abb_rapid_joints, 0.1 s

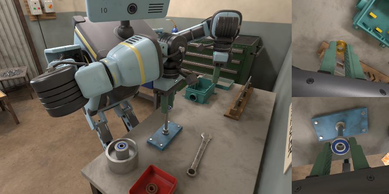R joints 133 25 -81 106 104 -99 -109, 445 -66 993, 0 1 -100, 22 -98 -1, 31. L joints 150 48 -99 111 112 -95 92, 458 222 1017, -1 0 -100, -50 86 0, 16. Torso joints 344. Base. Camera 769 -451 1323, -65 57 -50, 67 74 -1
T_ROB_R: MoveAbsJ [132.6,24.6,-81.3,106.2,104.0,-99.5,-108.9], vmax, fine, tool0;
T_ROB_R: g_MoveTo 30.8;
T_ROB_L: MoveAbsJ [150.1,47.8,-99.3,110.6,112.4,-94.9,92.5], vmax, fine, tool0;
T_ROB_L: g_MoveTo 16.1;
Set_torso [344.2];
Set_base [0.0,0.0,0.0];

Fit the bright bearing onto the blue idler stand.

T_ROB_R: MoveAbsJ [131.2,24.9,-82.0,107.1,102.5,-98.5,-108.7], vmax, fine, tool0;
T_ROB_R: g_MoveTo 0.9;
T_ROB_L: MoveAbsJ [150.1,47.8,-99.4,110.5,112.4,-94.9,92.4], vmax, fine, tool0;
T_ROB_L: g_MoveTo 8.1;
Set_base [-0.1,0.0,0.0];
